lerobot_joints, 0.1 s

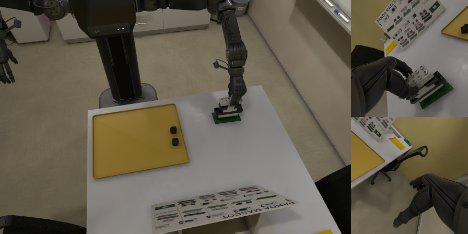R joints 27 107 -7 128 94 -66 38, 409 -352 1058, 0 0 -100, 100 0 0, 81, tips 13 -10 103, 18 89 104, 3 90 105, -11 90 102, -24 88 86. L joints 109 74 -122 82 93 -41 6, 564 483 882, 0 0 -100, -100 3 0, 27, tips 13 -19 104, 20 -59 105, 6 -59 105, -8 -35 47, -18 -35 43. Torso joints 638. Base. Camera 1183 98 1709, -57 12 -81, 20 98 1
{"right_j1.pos": 26.6, "right_j2.pos": 107.4, "right_j3.pos": -6.6, "right_j4.pos": 127.7, "right_j5.pos": 93.6, "right_j6.pos": -66.0, "right_j7.pos": 37.5, "right_grip.pos": 100, "right_thumb_x.pos": 12.6, "right_thumb_y.pos": -10.4, "right_thumb_z.pos": 103.3, "right_index_x.pos": 17.7, "right_index_y.pos": 89.0, "right_index_z.pos": 104.3, "right_middle_x.pos": 3.3, "right_middle_y.pos": 89.6, "right_middle_z.pos": 105.3, "right_ring_x.pos": -10.5, "right_ring_y.pos": 89.9, "right_ring_z.pos": 102.2, "right_little_x.pos": -23.7, "right_little_y.pos": 87.9, "right_little_z.pos": 85.7, "left_j1.pos": 109.1, "left_j2.pos": 73.6, "left_j3.pos": -122.0, "left_j4.pos": 81.8, "left_j5.pos": 93.4, "left_j6.pos": -40.5, "left_j7.pos": 5.9, "left_grip.pos": 33, "left_thumb_x.pos": 12.6, "left_thumb_y.pos": -19.2, "left_thumb_z.pos": 104.4, "left_index_x.pos": 20.1, "left_index_y.pos": -58.6, "left_index_z.pos": 104.9, "left_middle_x.pos": 5.6, "left_middle_y.pos": -58.6, "left_middle_z.pos": 105.3, "left_ring_x.pos": -8.4, "left_ring_y.pos": -35.1, "left_ring_z.pos": 47.2, "left_little_x.pos": -18.1, "left_little_y.pos": -34.9, "left_little_z.pos": 43.1, "t1.pos": 638.0, "forward.pos": 0.0, "left.pos": 0.0, "turn_left.pos": 0.0}

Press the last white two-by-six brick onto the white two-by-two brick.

{"right_j1.pos": 26.6, "right_j2.pos": 107.4, "right_j3.pos": -6.6, "right_j4.pos": 127.7, "right_j5.pos": 93.6, "right_j6.pos": -66.0, "right_j7.pos": 37.5, "right_grip.pos": 100, "right_thumb_x.pos": 12.5, "right_thumb_y.pos": -10.3, "right_thumb_z.pos": 103.3, "right_index_x.pos": 17.8, "right_index_y.pos": 89.0, "right_index_z.pos": 104.3, "right_middle_x.pos": 3.3, "right_middle_y.pos": 89.6, "right_middle_z.pos": 105.3, "right_ring_x.pos": -10.6, "right_ring_y.pos": 89.9, "right_ring_z.pos": 102.2, "right_little_x.pos": -23.7, "right_little_y.pos": 87.8, "right_little_z.pos": 85.8, "left_j1.pos": 108.6, "left_j2.pos": 73.6, "left_j3.pos": -121.9, "left_j4.pos": 81.3, "left_j5.pos": 94.3, "left_j6.pos": -40.2, "left_j7.pos": 4.6, "left_grip.pos": 15, "left_thumb_x.pos": 13.5, "left_thumb_y.pos": -33.9, "left_thumb_z.pos": 100.8, "left_index_x.pos": 19.1, "left_index_y.pos": -51.0, "left_index_z.pos": 103.1, "left_middle_x.pos": 5.0, "left_middle_y.pos": -50.9, "left_middle_z.pos": 102.3, "left_ring_x.pos": -8.6, "left_ring_y.pos": -34.9, "left_ring_z.pos": 47.4, "left_little_x.pos": -17.5, "left_little_y.pos": -34.4, "left_little_z.pos": 43.5, "t1.pos": 638.0, "forward.pos": -0.1, "left.pos": 0.1, "turn_left.pos": 0.0}
